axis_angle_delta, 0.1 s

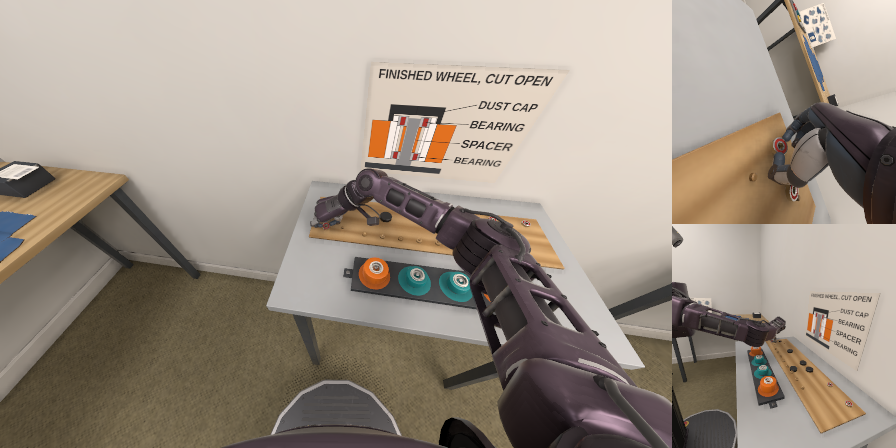R 556 35 871, 28 15 -95, -27 96 7, 10, tips 14 22 91, 15 53 92, 5 36 62, -8 34 56, -18 33 50. Base. Camera 130 -1 1362, 66 1 -75, 1 -100 0

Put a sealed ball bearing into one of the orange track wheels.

position: 0.0 0.0 0.0; gripper: 0.0; thumb: 0.1 0.4 -0.2; index: 0.1 -0.4 -0.3; middle: 0.0 0.0 -0.3; ring: 0.0 0.0 -0.3; little: 0.1 0.0 -0.1
base: 0.0 0.0 0.0
